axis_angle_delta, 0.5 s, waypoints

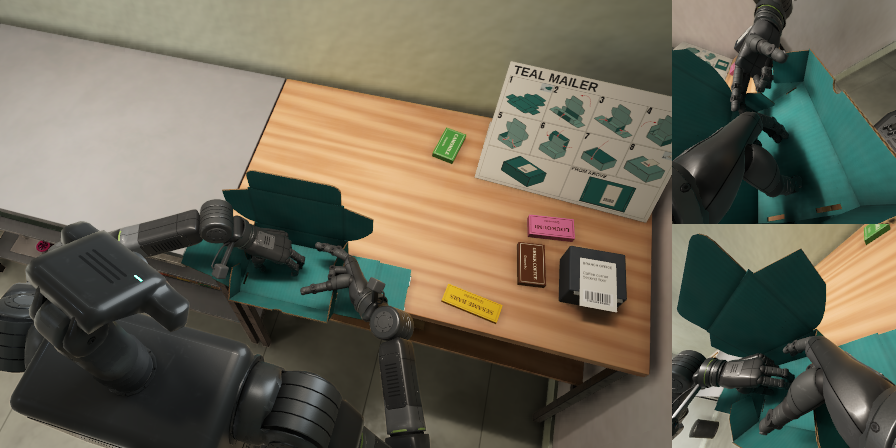R 360 -113 873, -6 98 -18, 98 2 -21, 96, tips 15 -15 122, 24 105 124, 7 110 125, -9 40 66, -21 39 60. L 369 -18 797, 1 -1 -100, -20 98 -1, 61, tips 15 -8 124, 24 -83 126, 6 -85 125, -10 -40 66, -21 -39 60. Base. Camera -88 -335 1969, 45 16 -88, 28 -96 -4

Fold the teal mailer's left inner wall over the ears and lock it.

right position: 1.3 -2.9 1.2; rotation: 0.51 -0.76 0.40 1.3; thumb: 0.0 0.2 0.1; index: 0.0 0.1 0.0; middle: -0.1 -0.3 0.0; ring: -0.1 0.0 0.0; little: 0.0 0.0 0.0
left position: -0.1 0.2 -1.3; rotation: 0.82 0.55 0.16 0.6; gripper: 6.0; thumb: -0.1 -0.4 0.0; index: 0.0 -0.5 0.0; middle: 0.0 -0.2 0.1; ring: 0.0 0.0 0.0; little: 0.0 0.0 0.0
base: 0.0 0.0 0.0
